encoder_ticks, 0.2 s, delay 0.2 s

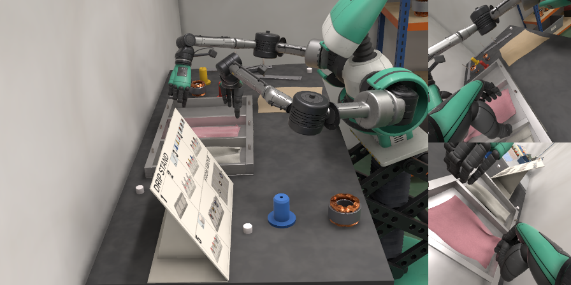R joints 109 43 -79 63 109 -79 -62, 665 -239 119, 15 -13 -98, 20 98 -9, 0, tips 21 45 82, 17 50 125, 6 43 75, -10 40 66, -22 39 60. L joints 114 19 -84 84 119 -69 -38, 492 -93 136, 0 0 -100, 20 98 0, 66, tips 15 -7 124, 21 -87 125, 4 -87 125, -13 -88 122, -27 -89 109. Torso joints 143. Base. Camera 744 1476 845, -9 -88 -46, -99 14 -7
3289,2536,1148,2760,3287,1147,1339,0,21,45,82,17,50,125,6,43,75,-10,40,66,-22,39,60,3340,2266,1094,3002,3401,1259,1616,66,15,-7,124,21,-87,125,4,-87,125,-13,-88,122,-27,-89,109,143,0,0,2048

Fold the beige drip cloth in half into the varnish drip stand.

3289,2536,1148,2760,3287,1147,1339,95,16,-9,124,22,106,124,4,100,126,-12,99,124,-28,91,109,3340,2266,1094,3001,3401,1259,1616,66,15,-7,124,21,-87,125,4,-87,125,-13,-88,122,-28,-89,109,143,0,0,2048
